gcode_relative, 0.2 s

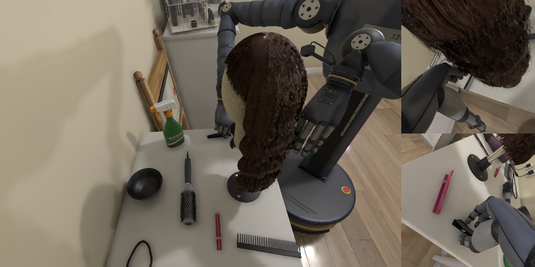R 402 -331 16, 13 -11 -99, 66 75 0, 12, tips 15 27 124, 15 66 125, 6 43 74, -10 40 66, -22 39 60. L 440 -26 253, 0 0 -100, -100 0 0, 96, tips 15 12 123, 21 -106 124, 4 -106 125, -13 -107 122, -28 -104 102. Camera 870 60 659, -45 -53 -72, -70 71 -8

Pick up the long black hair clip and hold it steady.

T1 G91 G1 X0.0 Y0.0 Z0.0 A0.0 B0.0 C0.0 S8.0
T1 M100 (thumb) 0.1 4.2 0.0
T1 M100 (index) 0.2 -4.5 0.0
